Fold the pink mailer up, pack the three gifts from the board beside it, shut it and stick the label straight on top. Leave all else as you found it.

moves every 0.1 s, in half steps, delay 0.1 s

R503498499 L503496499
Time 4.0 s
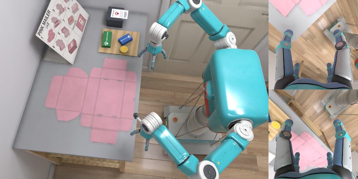C565 R538766424500600501497501400126t500427623i572500623m500572623r428500623e584718479 L528779317500600500504500600126t500573623i573500623m500427623r427500623e580736267

R503492499 L503492499
R503482499e499492502 L502482501e498498499
R503468499e499480502 L502470501e496490500
R502458501e499470502 L503458499e497478501
R503450502e500464500 L503448499e499470502
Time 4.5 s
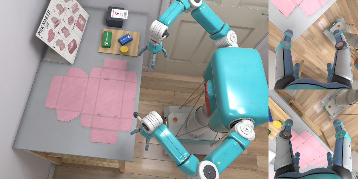C565 R538761424500600500497500400126t500427623i572500623m500572623r428500623e584716479 L528774317500600500504500600126t500573623i573500623m500427623r427500623e579735267

R503440499e502460497 L502440501e498466503
R503446499e502462497 L502448501e500466504
R502460501e500466500 L503460499e501468503
R500460500e500464500 L503458499e500468500
R501454498e501460498 L502454501e499464502
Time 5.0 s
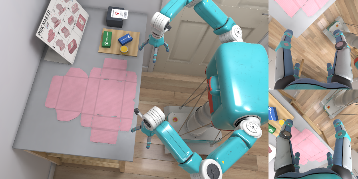C565 R538748424501600501497501400126t500427623i572500623m500572623r428500623e584706479 L528761317500600500504500600126t500573623i573500623m500427623r427500623e579726268

R503454499e500462500 L502454501e501464503
R502456501e500464500 L502456501e499464502
R502458501e500462500 L502458501e500466500
R503454499e500460500 L503454499e499464502
R503454499e500462500 L503454499e499464502
